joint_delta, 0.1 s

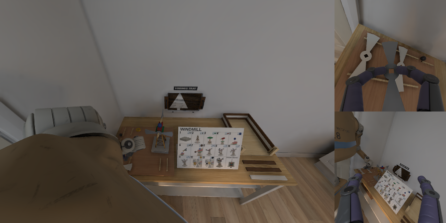R joints 42 56 -15 84 -84 53 104, 382 -259 546, 5 100 -7, 95 -2 30, 126, tips 0 -74 146, 0 74 147. L joints -23 34 -7 92 -1 -92 -97, 107 559 100, -33 57 -76, 44 80 40, 19, tips 0 20 130, 0 -16 131. Torso joints 696. Base. Head 48 41. Camera 69 62 814, 50 56 -66, 74 -67 0

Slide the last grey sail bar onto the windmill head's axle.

R500500499499500500500500 L466550420621593498628485t500489493i500518489 B500500500
